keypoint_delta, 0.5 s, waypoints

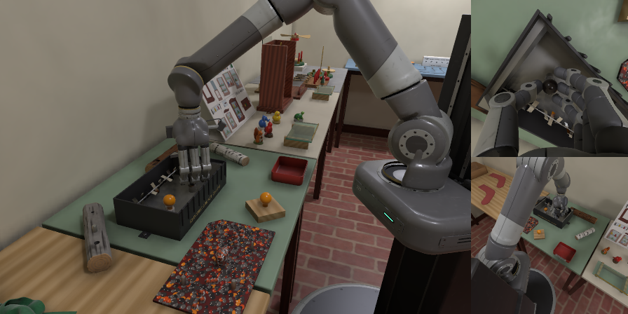R -117 468 875, 0 100 0, 32 0 -95, 25, tips 0 -24 176, 30 17 178, 0 24 176, -30 17 178. Base. Camera 528, 1 43 90, 100 -2 0

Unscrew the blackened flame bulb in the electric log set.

R500500499488500472512500528t500514495i500500500m500484494r500500500 B500500500
